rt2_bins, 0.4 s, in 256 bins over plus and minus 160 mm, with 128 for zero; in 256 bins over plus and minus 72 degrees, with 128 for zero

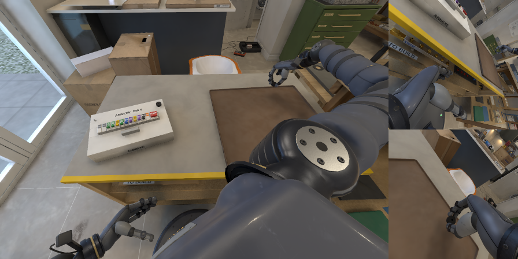R 293 -787 103, 0 0 -100, 97 -24 0, 17, tips 15 29 124, 24 59 125, 6 62 125, -10 42 56, -22 42 51. L 236 9 23, -60 -78 -18, -76 49 42, 96, tips 15 12 123, 21 -106 124, 4 -106 125, -13 -107 122, -28 -104 102. Base. Head -43 53. Camera 104 -51 545, 44 -41 -79, -68 -73 0

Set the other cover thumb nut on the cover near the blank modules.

0 128 128 140 128 128 128 250 128 128 128 128 128 128 128 128 128 128 128 128 128 128 128 128 128 128 128 128 128 0 128 128 128 128 128 128 128 128 128 128 128 128 128 128 128 128 128 128 128 128
